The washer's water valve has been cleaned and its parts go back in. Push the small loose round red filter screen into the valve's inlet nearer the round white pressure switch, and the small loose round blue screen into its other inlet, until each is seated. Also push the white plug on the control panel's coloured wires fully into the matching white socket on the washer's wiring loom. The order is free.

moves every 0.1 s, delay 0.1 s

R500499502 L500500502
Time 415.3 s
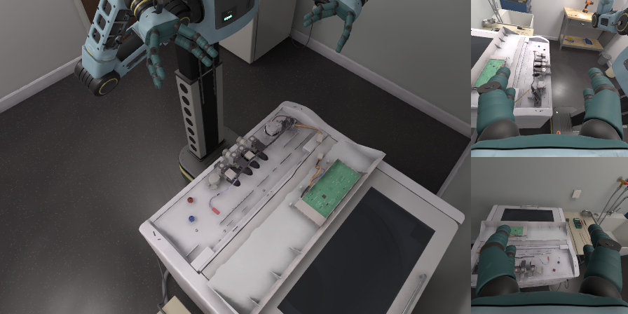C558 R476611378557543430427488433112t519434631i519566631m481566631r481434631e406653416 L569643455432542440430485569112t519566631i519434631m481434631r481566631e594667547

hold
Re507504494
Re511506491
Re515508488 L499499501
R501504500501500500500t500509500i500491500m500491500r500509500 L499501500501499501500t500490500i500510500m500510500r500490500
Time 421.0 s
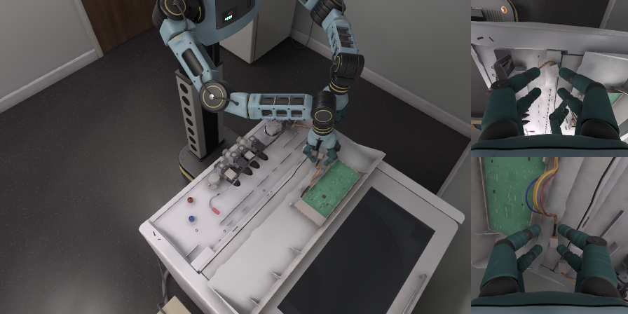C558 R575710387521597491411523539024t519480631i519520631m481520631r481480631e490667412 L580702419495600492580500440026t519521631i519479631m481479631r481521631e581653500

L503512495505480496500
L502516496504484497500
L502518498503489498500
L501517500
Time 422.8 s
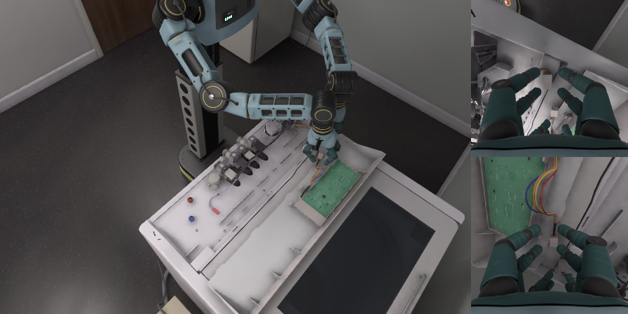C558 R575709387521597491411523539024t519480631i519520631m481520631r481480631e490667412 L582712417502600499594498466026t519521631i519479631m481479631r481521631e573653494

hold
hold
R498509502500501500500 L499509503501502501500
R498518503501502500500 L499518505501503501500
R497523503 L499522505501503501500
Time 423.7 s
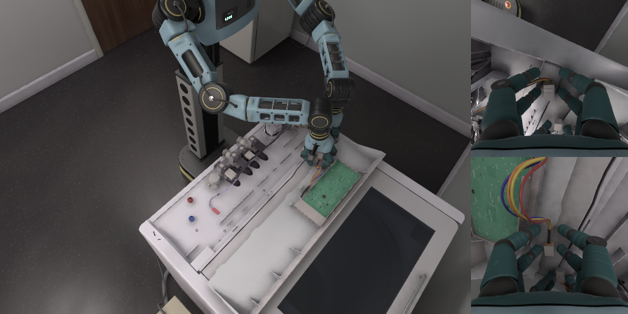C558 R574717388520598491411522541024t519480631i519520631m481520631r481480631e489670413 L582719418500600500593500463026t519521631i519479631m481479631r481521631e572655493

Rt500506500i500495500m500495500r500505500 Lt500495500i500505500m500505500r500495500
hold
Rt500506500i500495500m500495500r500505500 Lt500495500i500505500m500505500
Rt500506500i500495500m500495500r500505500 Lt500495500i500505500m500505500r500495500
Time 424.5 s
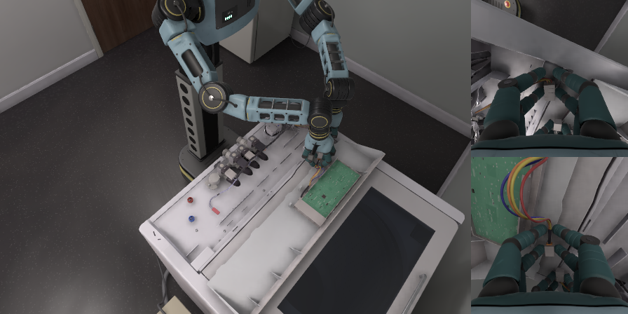C558 R574717388521597491411523540006t519489632i519512631m481515631r481485631e489670413 L582719418501600500593499463007t519511631i519488631m481485632r481516632e572656494

Rt500508496i500490495m500488496r500512496 Lt500495500i500505500
Rt500505497i500492496m500490497r500510497 Lt500495500i500505500
Rt500504498i500491497m500489497r500511497 Lt500495500i500505500r500501500
Rt500504499i500491497m500488496r500512496 Lt500494500i500505500m500499500
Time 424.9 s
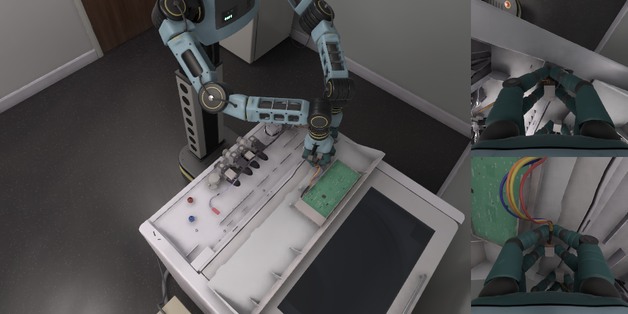C558 R574717388521597491411522541000t519495629i519508630m481514631r481486631e489670413 L582719418501600500593500463000t519506631i519492631m481484631r481517631e571656493

Rt500505498i500491496m500487495r500513495 Li500506499
Ri500490495m500485494r500514494 Li500507499
Rt500506497i500489495m500484494r500516494 Lt500491495i500513494m500510497r500490497
Rt500507497i500488495m500483493r500517493 Lt500478486i500532479m500530485r500471485
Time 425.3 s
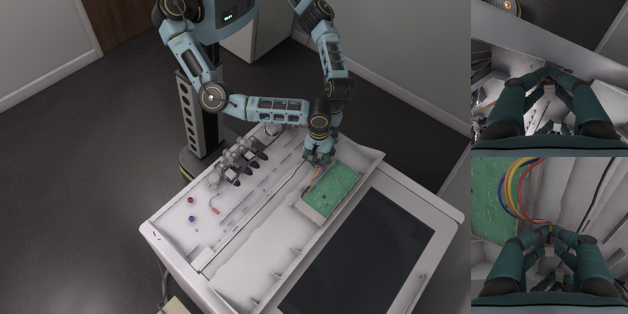C558 R574717388520597491411522541000t519496629i519506629m481514631r481486631e489670413 L582719418501600501593500463000t519504633i519492633m481483631r481518631e571655493

Ri500487494m500482492r500518492 Lt500468476i500544461m500542470r500457470
Rt500508496i500486493m500481491r500519491 Lt500466472i500546454m500544463r500455464
Ri500486492m500480490r500521490 Lt500467474m500543464
Rt500509496i500485492m500478490r500522490 Li500546455
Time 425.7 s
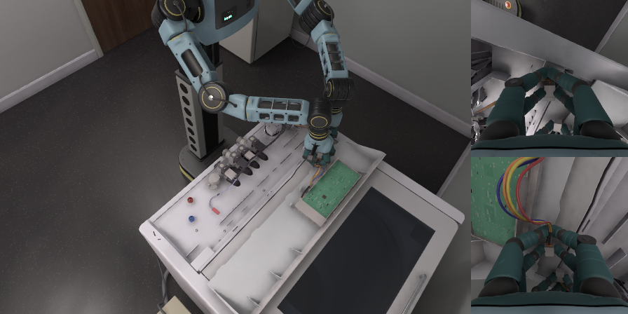C558 R574717388520597491411522541000t519496629i519505629m481513631r481487631e489670413 L582719418500600501593500463000t519502631i519493632m481487630r481514630e571655493

Rt500509495i500484491m500477489r500523489 Lt500468474
Rt500510495i500483490m500476488r500524488
Rt500510494i500482489m500475487r500525487
Rt500511494i500481489m500474486r500526486
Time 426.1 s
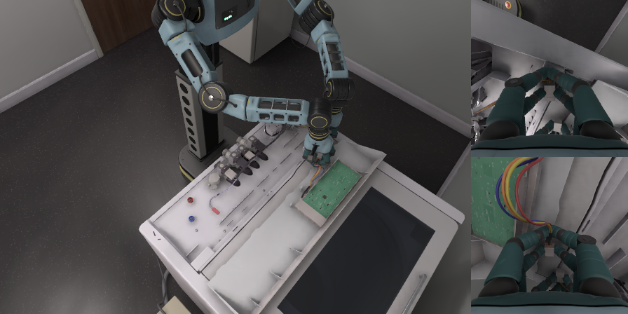C558 R574717388520597491411522541000t519498628i519504629m481513631r481487631e489670413 L582719418500600501593500463000t519502631i519493632m481487630r481514630e571655493

Ri500481488m500473485r500527485
Rt500510495i500480488m500472485r500528485
Rt500512494i500477485m500471484r500529484
R501500500t500512493i500476484m500470483r500530483
Rt500513493i500475484m500469482r500531482
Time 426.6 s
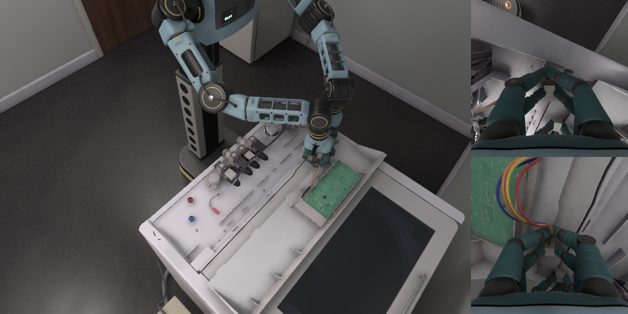C558 R574717388520597491411522541000t519499628i519505629m481513631r481487631e489670413 L582719418500600501593500463000t519502631i519493632m481487630r481514630e571655493

Rt500513492i500474483m500468481r500532481
Rt500514491i500473481m500467480r500533480
Rt500515491i500471480m500466479r500534479
Rt500516490i500470478m500465478r500535478
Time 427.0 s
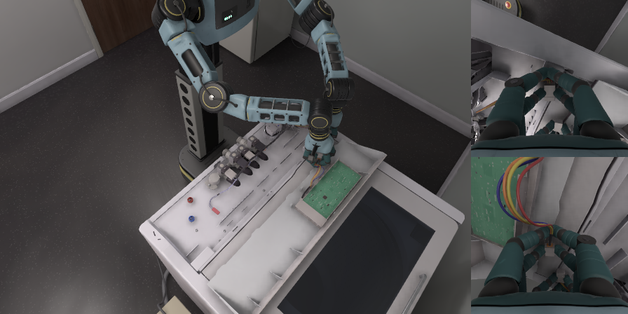C558 R574717387521597491411522541000t519498628i519506630m481513631r481487631e490670413 L582719418500600501593500463000t519502631i519493632m481487630r481514630e571655493

Ri500469477m500464477r500535477
Rt500517489i500468476m500463476r500536476
Rt500518488i500467474m500462474r500537474
Ri500466473m500462473r500538473
Rt499519487i500465472m500461472
R500499501t499520487i500464471m500460471r500539472 L500500501499500500500
R499493502501498499500t500520486i500463470m500459470r500540470 L500494498496500498500
R498487504503495498500t500521486i500462469m500459469r500541469 L498488495493499496500e509506509
R497485505506493496500t500521485i500462468m500458468r500542468 L497486491488498492500
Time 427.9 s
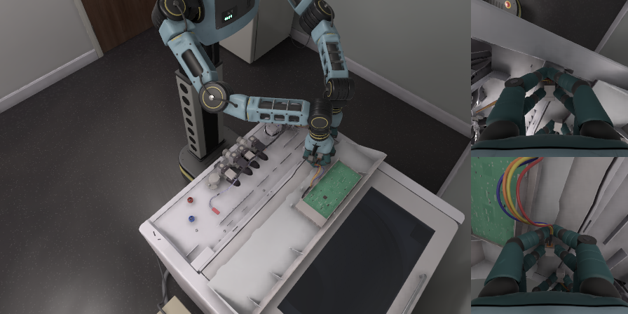C558 R574717387521597492411522540000t519499627i519507631m481513631r481488631e489670413 L582719417501600500593499463000t519502631i519493632m481487630r481514630e572656494

R496488506507491495500t500522484i500461466m500457466r500542467 L495488489486497490500
R496492506506492495500i500460465m500457465r500543466 L495492489486497491500
R497495505505493496500t500523484i500460464m500456464r500543465 L496495491488498493500
R498497504t499523483i500459463m500455463r500544463 L497497494492499495500
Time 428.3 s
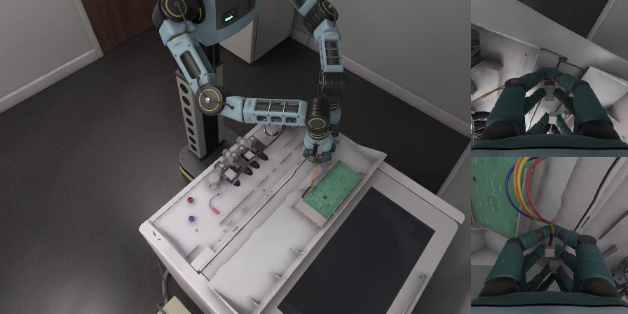C558 R574713389526597501409524533000t519499627i519507631m481513631r481488631e486670411 L581715413511598485593484467000t519502631i519493632m481487630r481514630e577659499

R499499503503497499500t499524483i500459462m500455462r500545462 L498498497495499497500
R499499502t500524482i500458460m500454461r500545461 L498498498497499498500
hold
R499498502500499499500 L499499501498500499500
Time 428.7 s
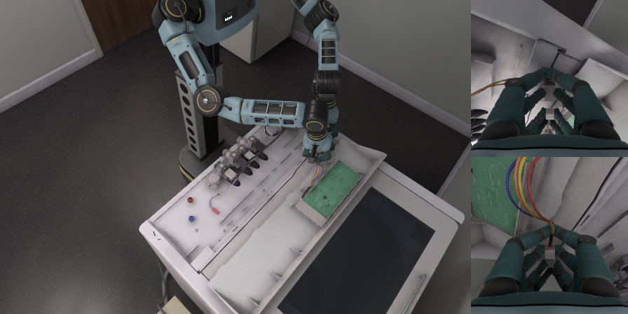C558 R574713390527596504408525531000t518499627i519507631m481513631r481488631e486670411 L581715411515597479593479469000t519502631i519493632m481487630r481514630e577660500

hold
L499499502
R499500501500500500500 L499499502500500500500
R499500501
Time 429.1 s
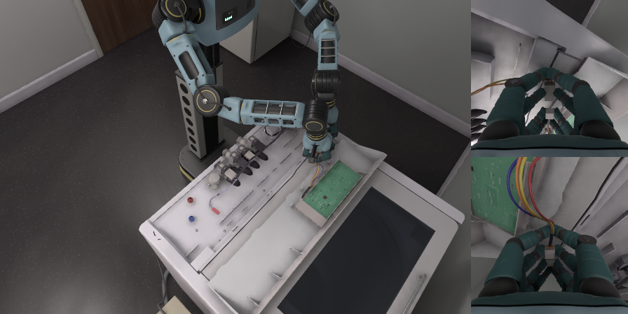C558 R574713390528596505408525530000t519499627i519507631m481513631r481488631e486670411 L581715411516596478593478469000t519502631i519493632m481487630r481514630e577660500

hold
R499499503498500501500 L499498501501500500500
R499500504495501503500 L498496500502501501500
R500500506492502504500 L497495498503501501500
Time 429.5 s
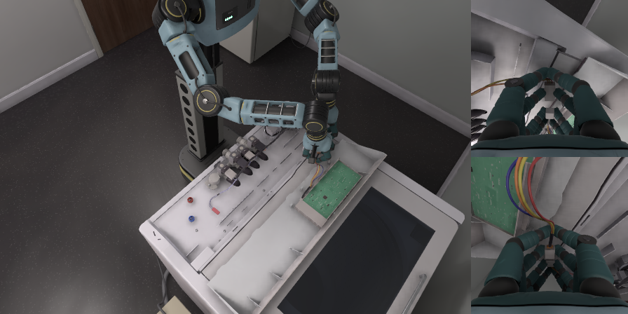C558 R574713390527596504408525530000t519499627i519507631m481513631r481488631e486670411 L581715411515596479593478469000t519502631i519493632m481487630r481514630e577659499

R501501507491503505500 L497495498503502501500
R501500507492503505500 L497495498503501501500
R501500506 L498496498502501500500
R501499505 L498497498
